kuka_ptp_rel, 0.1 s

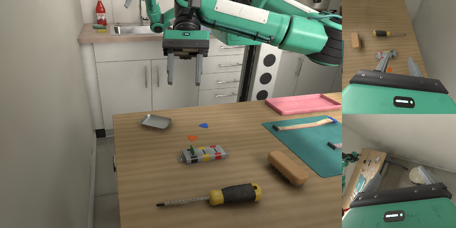R joints 59 28 -30 123 -106 88 42, 534 -51 307, 36 71 -61, 60 -67 -43, 110. L joints -25 78 33 118 -142 105 88, 434 671 176, 15 69 -71, 98 -22 -1, 54. Torso joints 564. Camera 546 1201 374, -13 -87 -47, -99 15 1

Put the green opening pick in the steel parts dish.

R: PTP_REL {A1 -0.05, A2 0.02, A3 0.01, A4 0.03, A5 -0.01, A6 -0.02, A7 -0.01}
L: PTP_REL {A1 0.52, A2 2.22, A3 -2.93, A4 -1.45, A5 2.04, A6 0.36, A7 5.15}
L: GRIP(46.2)
